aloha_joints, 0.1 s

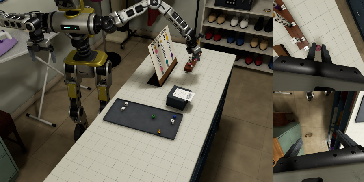R joints 118 29 -94 110 -64 91 -100, 356 -69 332, 0 0 -100, 0 100 0, 110. L joints 38 123 -110 74 -56 32 62, -63 771 139, -19 33 -92, 85 52 1, 19. Torso joints 471. Base. Camera 1460 680 1113, -75 -16 -64, -18 98 -4
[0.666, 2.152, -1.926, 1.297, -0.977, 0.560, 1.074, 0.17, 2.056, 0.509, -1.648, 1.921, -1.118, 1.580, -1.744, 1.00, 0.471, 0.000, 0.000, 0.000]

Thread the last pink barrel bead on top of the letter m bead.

[0.518, 2.226, -1.966, 1.457, -0.992, 0.442, 1.276, 0.11, 2.056, 0.509, -1.648, 1.920, -1.118, 1.580, -1.744, 1.00, 0.471, 0.000, 0.000, 0.000]
